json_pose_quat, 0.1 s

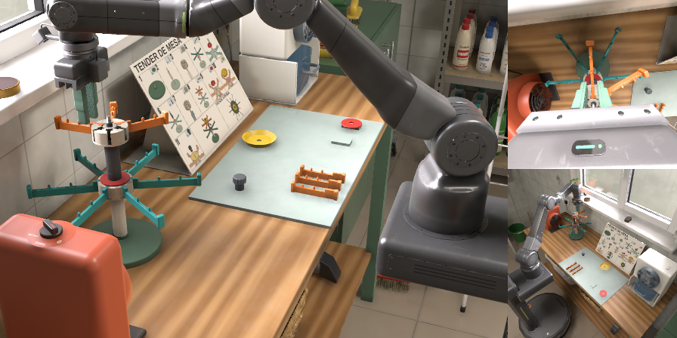R 731 213 290, 0 0 -100, -1 -100 0, 18. Base. Camera 2 1255 859, 31 -82 -49, -94 -35 1
{"arm": {"position": [0.731, 0.213, 0.290], "rotation": [0.001, 1.000, -0.007, -0.001], "gripper": 0.018}, "base": [0.000, 0.000, 0.000]}

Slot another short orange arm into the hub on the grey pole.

{"arm": {"position": [0.723, 0.207, 0.319], "rotation": [0.001, 1.000, -0.003, -0.001]}}
